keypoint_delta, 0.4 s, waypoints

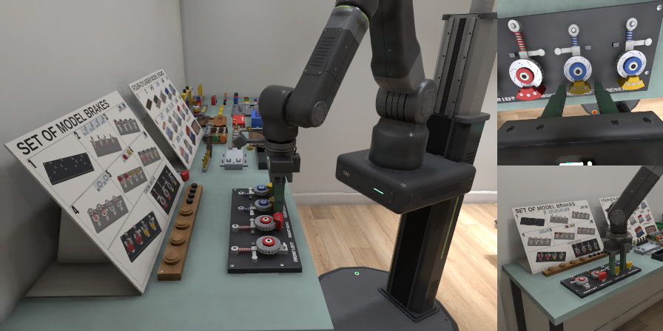R 66 365 668, 0 100 1, -1 -1 100, 45. Base. Camera 405, 0 38 92, 100 0 0

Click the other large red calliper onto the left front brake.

R470450520501500500499500500 B500500500
